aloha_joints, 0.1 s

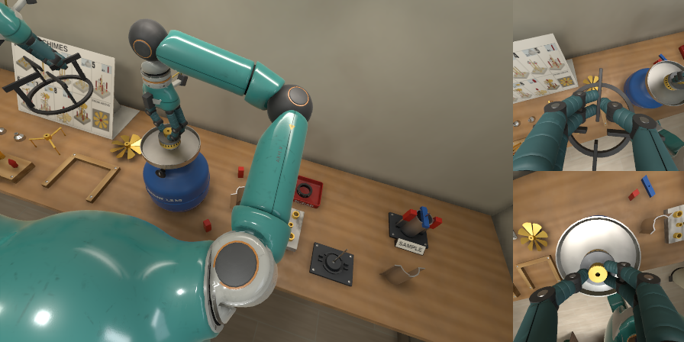R joints 127 43 -64 99 107 -102 -158, 438 0 1012, 0 1 -100, -41 -91 -1, 20, tips 0 -22 146, 12 15 147, -12 14 148. L joints 114 91 -43 109 -73 95 -67, 492 257 1129, 41 -22 -89, -49 -87 -1, 0, tips 0 8 145, 12 -7 146, -12 -7 146. Torso joints 380. Camera -40 -218 1502, 62 -4 -79, 9 -99 11
[1.994, 1.587, -0.756, 1.907, -1.279, 1.655, -1.164, 0.00, 0.000, 0.008, 0.145, 0.012, -0.007, 0.146, -0.012, -0.007, 0.146, 2.208, 0.748, -1.117, 1.723, 1.859, -1.788, -2.766, 0.16, 0.000, -0.022, 0.146, 0.012, 0.015, 0.147, -0.012, 0.014, 0.148, 0.380]

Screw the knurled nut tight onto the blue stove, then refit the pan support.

[1.998, 1.584, -0.757, 1.904, -1.278, 1.662, -1.164, 0.00, 0.000, -0.025, 0.122, 0.012, 0.021, 0.129, -0.012, 0.024, 0.125, 2.211, 0.748, -1.121, 1.722, 1.861, -1.785, -2.702, 0.02, 0.000, -0.011, 0.143, 0.012, 0.011, 0.146, -0.012, 0.010, 0.145, 0.380]
